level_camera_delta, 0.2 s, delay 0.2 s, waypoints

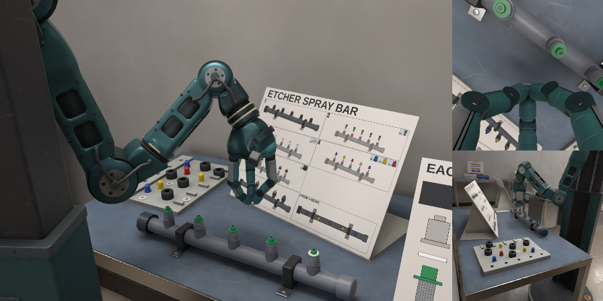R 27 422 813, -2 100 1, -88 -2 48, 3, tips 0 -9 153, 9 5 153, -9 5 153. Base. Camera 556, -2 37 93, 100 6 0

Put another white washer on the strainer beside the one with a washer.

R526495422498525499497t500505497i492496496m507496496 B500500500
